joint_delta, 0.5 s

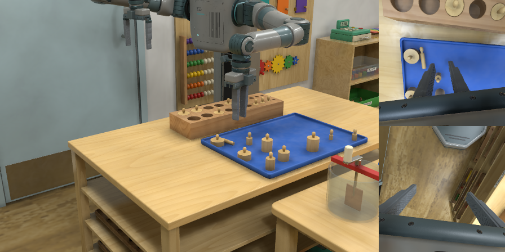R joints 103 32 -85 115 -75 97 -96, 511 -109 1017, 0 0 -100, 0 100 0, 128. L joints 85 59 -85 69 -92 90 -82, 655 568 860, -1 -1 -100, -100 1 1, 34. Torso joints 625. Base. Camera 1992 1497 1432, -70 -62 -35, -66 76 -1

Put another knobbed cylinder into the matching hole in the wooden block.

R500501500501500500500500 L482457501326492472368500 B500500500
